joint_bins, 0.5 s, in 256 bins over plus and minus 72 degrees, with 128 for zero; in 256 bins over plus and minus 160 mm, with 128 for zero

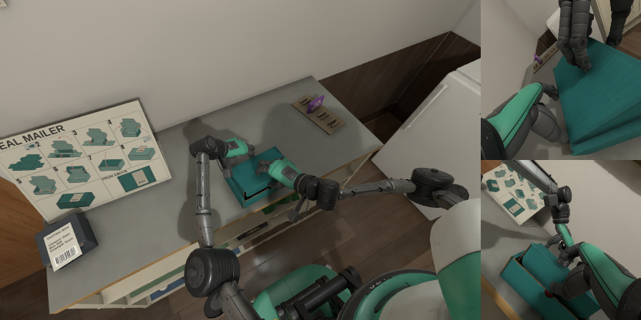R joints 50 36 -66 123 -1 -67 62, 501 9 898, 43 14 -89, 84 28 46, 39, tips 16 20 125, 24 74 126, 6 74 125, -10 40 66, -21 39 60. L joints 67 15 -46 52 83 -74 -66, 621 41 846, 4 -10 -99, -9 99 -10, 79, tips 14 0 125, 22 -94 126, 6 -95 125, -10 -41 62, -22 -40 57. Torso joints 232. Base. Camera 223 251 1578, 47 -25 -85, -46 -89 0

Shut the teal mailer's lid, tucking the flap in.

140 117 135 116 169 105 112 57 128 131 128 128 127 128 128 126 127 127 128 126 127 128 126 128 128 128 128 128 128 128 213 128 128 128 128 128 128 128 128 128 128 128 129 129 128 129 128 128 128 128
